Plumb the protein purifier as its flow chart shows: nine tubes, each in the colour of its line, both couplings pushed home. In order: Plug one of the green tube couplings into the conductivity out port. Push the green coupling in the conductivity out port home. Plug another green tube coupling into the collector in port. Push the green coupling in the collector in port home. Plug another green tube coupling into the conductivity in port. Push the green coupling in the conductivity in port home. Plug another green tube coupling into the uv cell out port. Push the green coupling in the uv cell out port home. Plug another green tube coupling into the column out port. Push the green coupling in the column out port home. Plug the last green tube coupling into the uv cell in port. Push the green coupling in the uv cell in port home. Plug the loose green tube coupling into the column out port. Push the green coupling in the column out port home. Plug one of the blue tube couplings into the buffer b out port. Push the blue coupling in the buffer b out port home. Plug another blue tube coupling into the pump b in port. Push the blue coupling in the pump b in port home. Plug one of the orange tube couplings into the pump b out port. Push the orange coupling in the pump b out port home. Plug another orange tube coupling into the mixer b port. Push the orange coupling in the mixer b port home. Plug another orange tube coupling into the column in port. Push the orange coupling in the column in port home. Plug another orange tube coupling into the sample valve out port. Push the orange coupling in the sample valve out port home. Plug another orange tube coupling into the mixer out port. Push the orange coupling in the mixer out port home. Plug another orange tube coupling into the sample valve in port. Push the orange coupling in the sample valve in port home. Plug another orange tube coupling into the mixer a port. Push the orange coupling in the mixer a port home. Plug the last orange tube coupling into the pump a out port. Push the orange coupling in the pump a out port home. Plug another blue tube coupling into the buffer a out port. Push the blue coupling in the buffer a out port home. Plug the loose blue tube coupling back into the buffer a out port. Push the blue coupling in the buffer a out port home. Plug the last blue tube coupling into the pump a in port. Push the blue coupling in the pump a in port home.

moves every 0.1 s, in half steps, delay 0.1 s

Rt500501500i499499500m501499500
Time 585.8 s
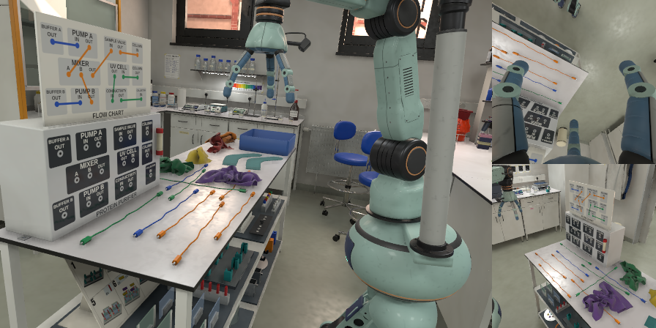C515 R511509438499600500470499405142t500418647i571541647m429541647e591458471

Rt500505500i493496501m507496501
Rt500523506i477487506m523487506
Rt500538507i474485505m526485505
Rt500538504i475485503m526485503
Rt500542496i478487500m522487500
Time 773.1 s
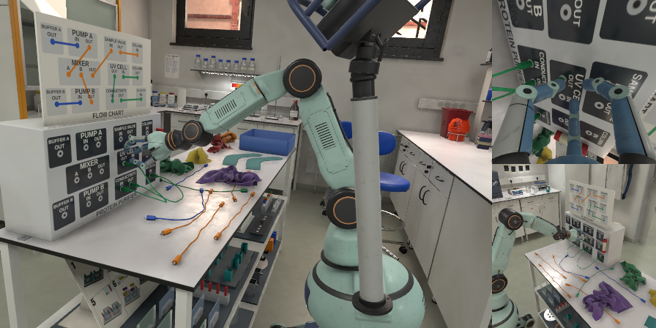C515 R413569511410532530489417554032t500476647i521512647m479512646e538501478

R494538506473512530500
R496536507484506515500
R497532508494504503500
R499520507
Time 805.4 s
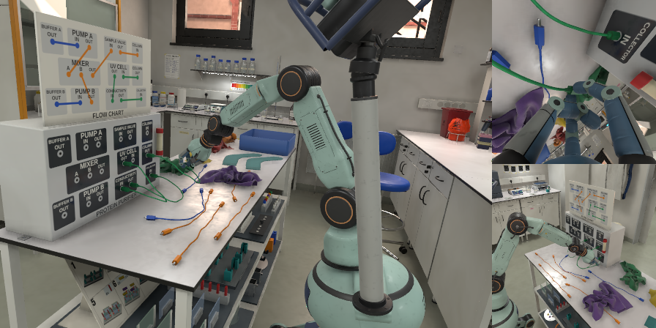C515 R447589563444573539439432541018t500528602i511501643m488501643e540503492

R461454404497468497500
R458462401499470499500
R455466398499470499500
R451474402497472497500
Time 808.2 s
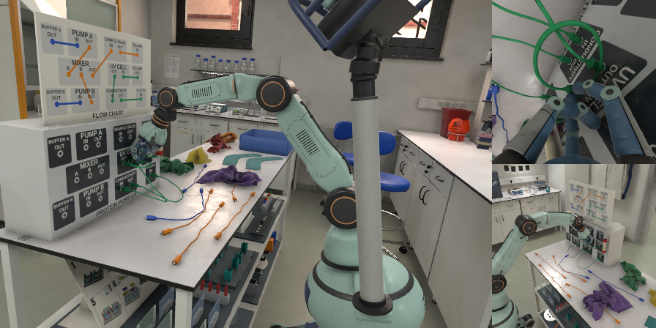C515 R413576525453587514417451526010t500528602i505500640m495500640e525511487

R484496504
R491500503
hold
R499500499t500499496
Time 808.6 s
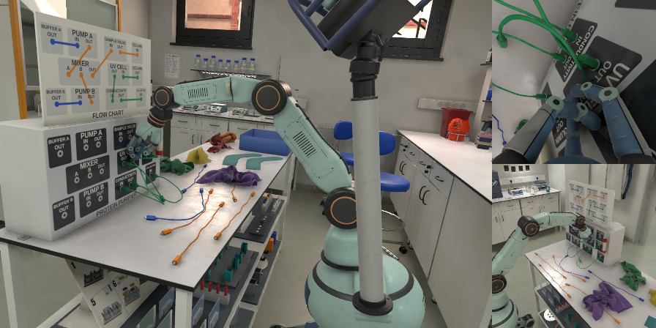C515 R411576526453587515417450525010t500528601i505499639m495500640e522514488

R506500497t500498495
R513500496t500499495
R511500497t500501503
Rt500502505
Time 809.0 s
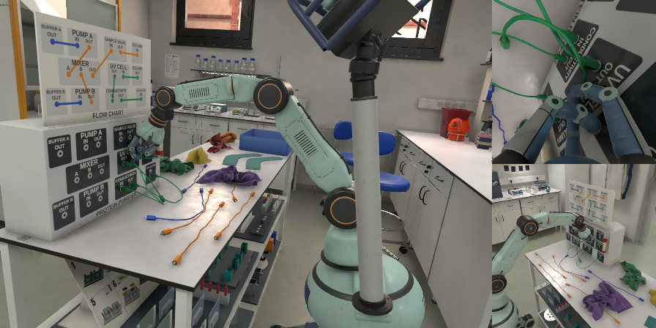C515 R412576526452587515417450525009t500527597i505499639m495500640e523513487

Rt500501503
hold
R504500499t500500501
R516502496
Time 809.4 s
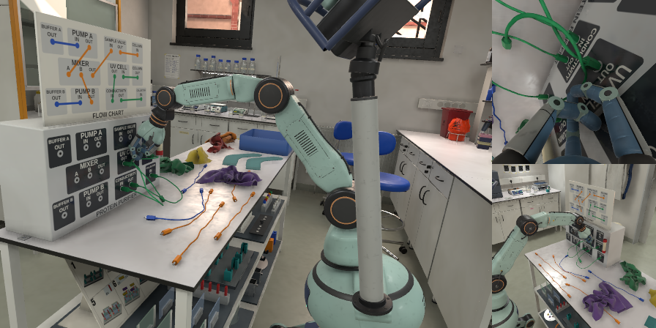C515 R412576526453587515417450525010t500528600i505499639m495500640e523513487

R527502493
R527502493t500500501
R518500496
R509500497
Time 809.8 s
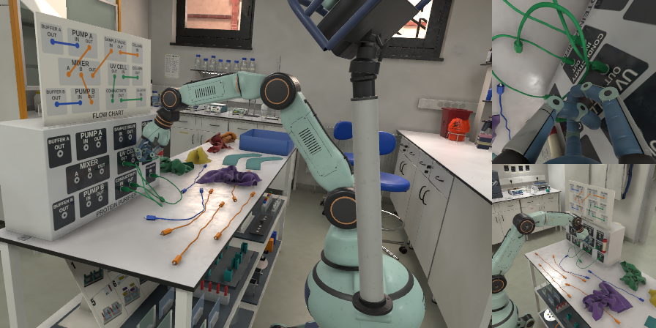C515 R417576524452587515417450525010t500528602i505499639m495500640e527509486

R503500500
hold
Rt500500499
R501500501
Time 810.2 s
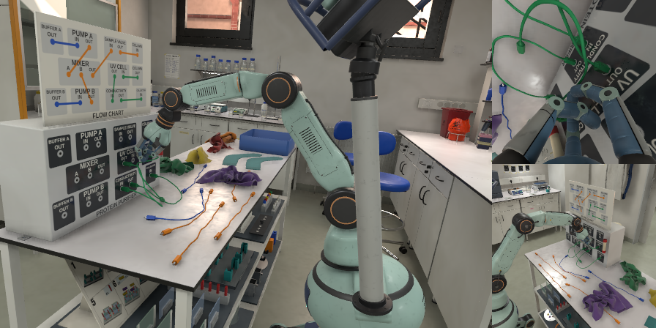C515 R418576524453587515417450525010t500528603i505499639m495500640e528508486

R511490503
R524480504
R530478507t500500501
R531478509
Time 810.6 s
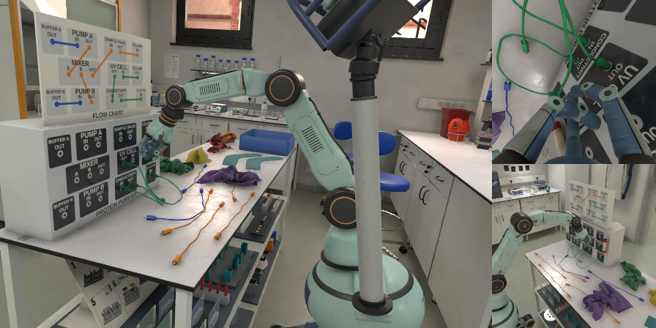C515 R421573525452587515417450525010t500528602i505499639m495500640e530507485

R530478507
R528478506
R518486504
hold
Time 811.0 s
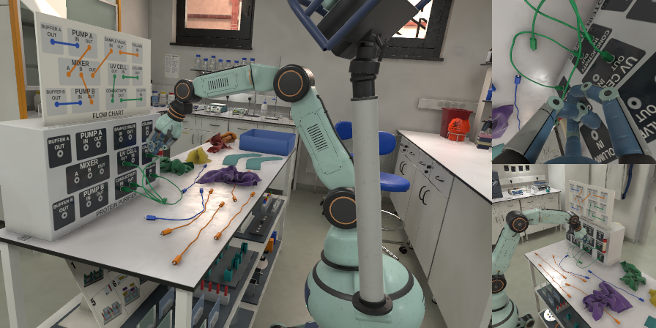C515 R428569526452587515417450525010t500528603i505499639m495500640e536503484

Rt500500499
hold
R497500500
R486506506499500499500
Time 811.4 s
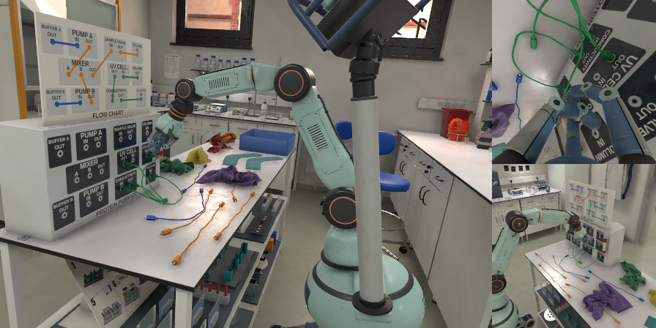C515 R428569527453587515417450525010t500528602i505499639m495500640e536503484

R472512508499498499500t500500501
R463516511
R463518511499498499500
R470534510
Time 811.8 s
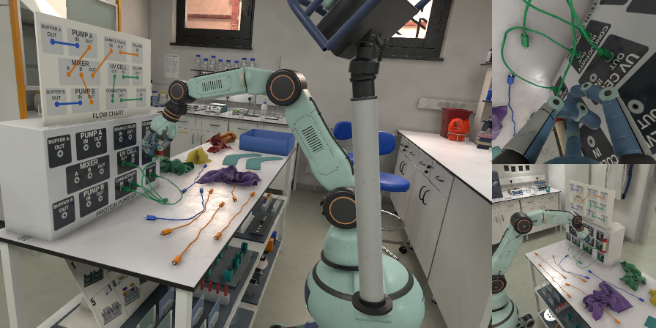C515 R422571528453587513416452525010t500528603i505499639m495500640e531506486

R477550506
R489552503501500501500
R500546500t500500499
R506540500
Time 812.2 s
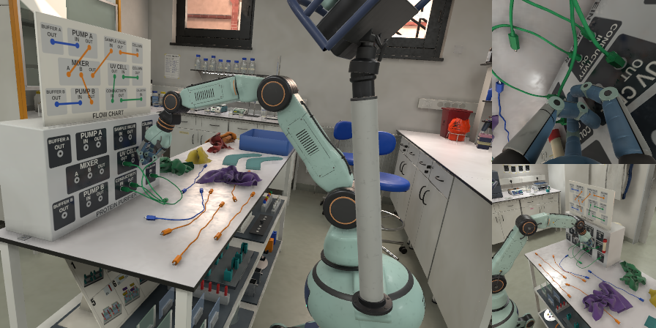C515 R418581530454588513416452525010t500528603i505499639m495500640e526511489

R508538500
R527538499499500496500
R547532496499500493500t500500501
R555526499497500491500
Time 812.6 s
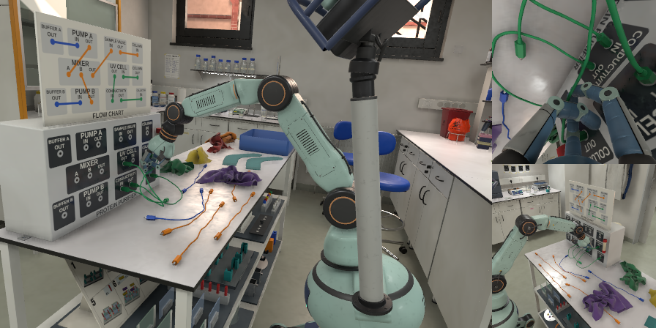C515 R422590529455589513415453525010t500528602i505499639m495500640e526511489

R557524503497500491500
R555524505497500491500
R555524505497500489500
R552522502497500491500
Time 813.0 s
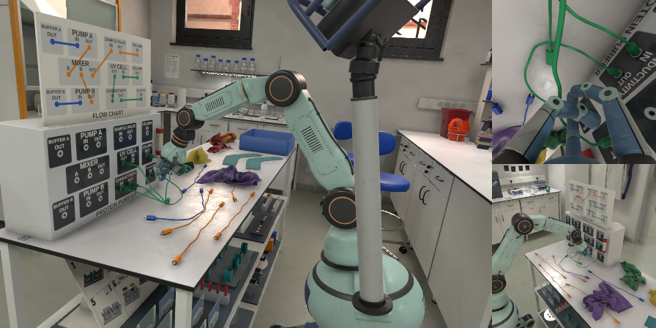C515 R434595530460591511412459526010t500528603i505499639m495500640e531507488

R549524502497500491500t500500499
R548522503499500493500
R548522503499500493500
R548522500499500493500
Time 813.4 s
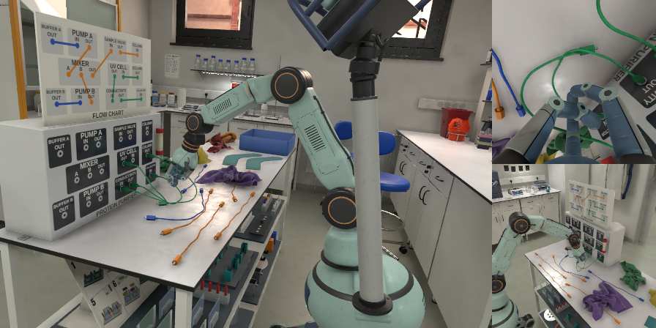C515 R445600530465593510410464526010t500528602i505499639m495500640e535505488

R548522500497500494500t500500501
R554522500499500496500
R561522499499500496500
R566520496
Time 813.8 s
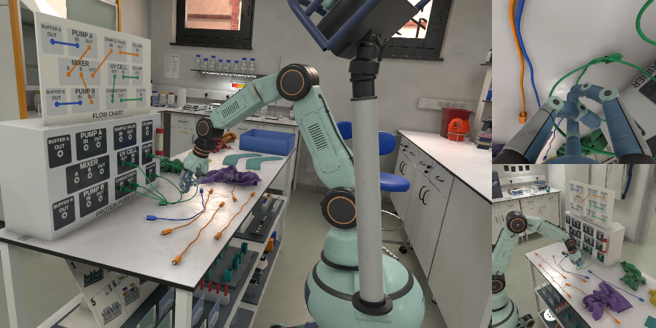C515 R456605530469595509409468526010t500528603i505499639m495500640e539502487

R561518496500500497500
R540512497500500497500
R516504499t500500499
hold
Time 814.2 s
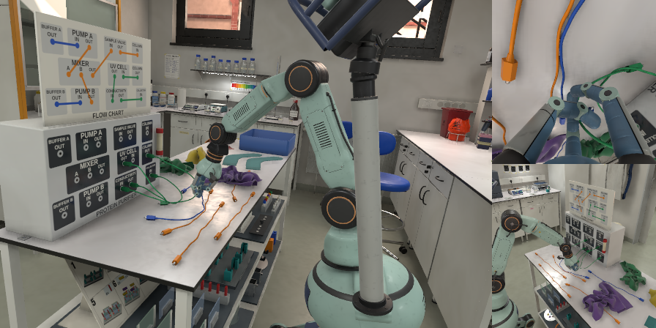C515 R467608530470595508409469526010t500528603i505499639m495500640e544499485

hold
R480492508
R463484517
R460490517
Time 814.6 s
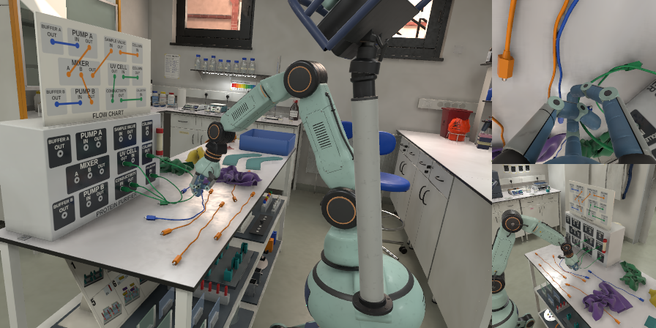C515 R464607531470595508409469526010t500528602i505499639m495500640e544500485

R467500513t500500501
R472506511
R472508511
R482516507
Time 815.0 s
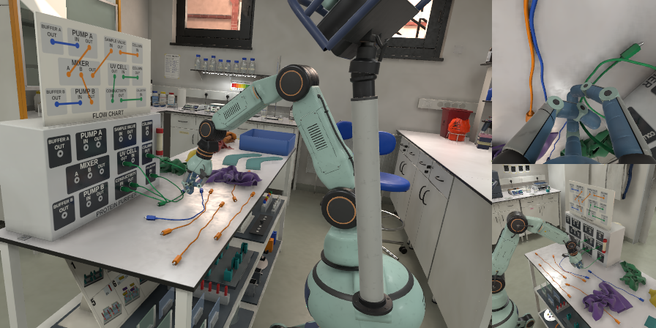C515 R457607534471595508408470526010t500528603i505499639m495500640e539503488

R491526503t500500499
R497528500
R503528500
R523518492
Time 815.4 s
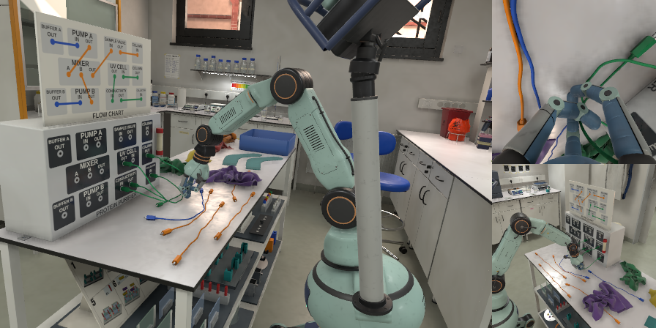C515 R456613534471595508408469526010t500528602i505499639m495500640e535505490

R543506483
R550504479t500500501
R547504479
R545504478
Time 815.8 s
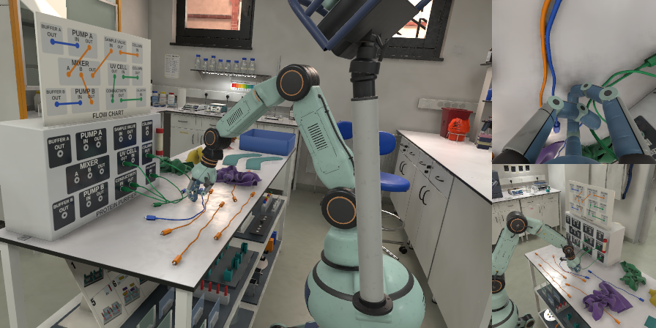C515 R463613531470595509409469526010t500528602i506499639m495501640e539502488

R545502478
R548502478
R544502479t500500499
R527502487
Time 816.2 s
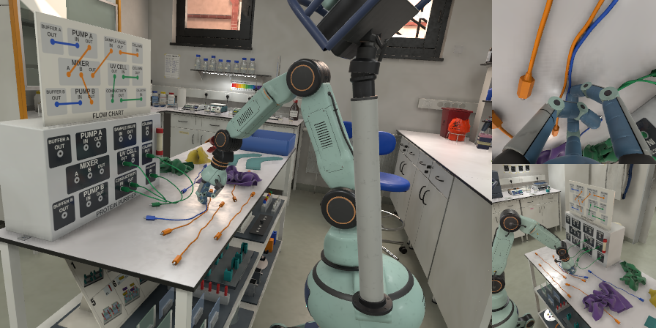C515 R473613527470595509409469526010t500528603i506499639m495501640e546499484

hold
hold
hold
R494472506
R490442516
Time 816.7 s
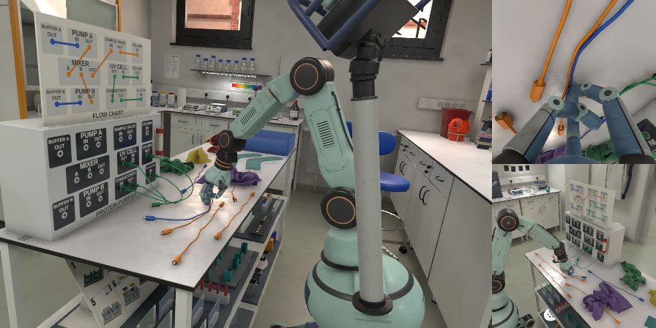C515 R475613526470595508409469526010t500528602i506499639m495501640e548497483

R496432530500500503500
R504442541503500506500
R507444547503502509500
R507446544503502509500
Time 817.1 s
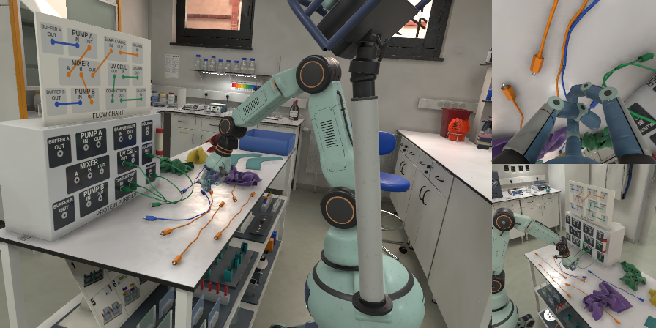C515 R475599533468594509410466526010t500528602i506499639m495500640e553495481

R504466527501500504500
hold
hold
hold
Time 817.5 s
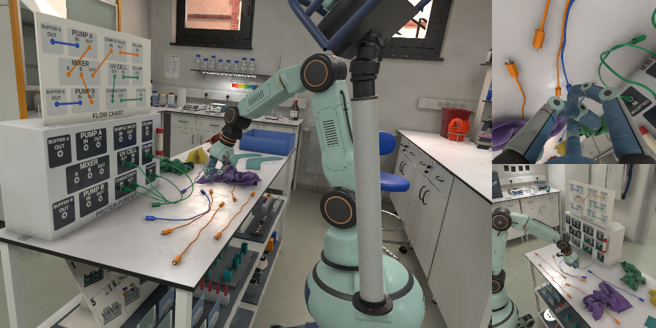C515 R475593537465593510411464526010t500528602i506499639m495500640e555495480

R500500500i506507507m511496494
Ri516514507m519492484
Ri515513506m519491483
Ri510508501m515493483
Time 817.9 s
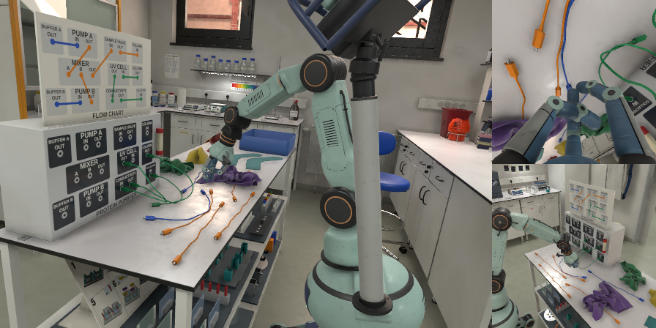C515 R475593537465593510411464526024t500528602i518510646m510494628e555495480

Rm508496486
Rm507496487
Rt500500501m507496487
Rm507497486
Rm506497486
Rt500499503m506496486
